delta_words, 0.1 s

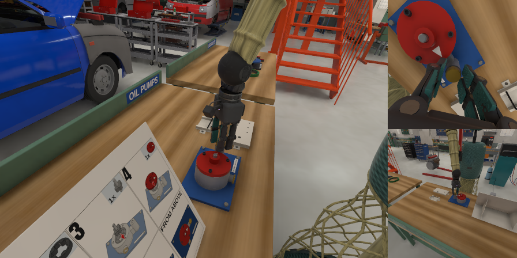R 118 383 525, 0 100 0, -34 1 94, 34. Base. Camera 477, 4 55 84, 100 -8 0

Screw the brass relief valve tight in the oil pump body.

R left 1 away 1 ccw 28 B500500500
